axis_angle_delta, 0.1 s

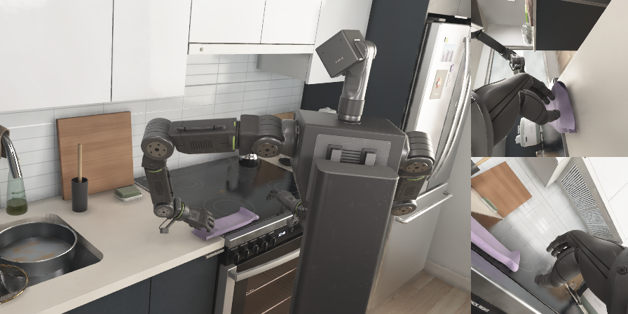R 435 117 996, 62 39 -68, 48 50 72, 50, tips 13 8 104, 18 70 105, 3 70 105, -10 71 102, -23 73 92. L 305 368 941, 66 -27 -70, 27 96 -12, 20, tips 13 -23 104, 18 -55 105, 3 -56 105, -11 -56 102, -23 -57 92. Camera -1170 345 1739, 94 -4 -33, 0 -99 11

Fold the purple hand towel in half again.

right position: 0.0 0.0 0.0; thumb: 0.0 0.1 0.0; index: 0.0 0.0 0.0; middle: 0.0 0.0 0.0; ring: 0.0 0.0 0.0; little: 0.0 0.0 0.0
left position: 0.0 -0.2 -1.4; rotation: 0.17 -0.99 0.00 0.6; gripper: 2.0; thumb: 0.0 0.0 0.0; index: 0.0 0.0 0.0; ring: 0.0 0.0 0.0; little: 0.0 0.0 0.0
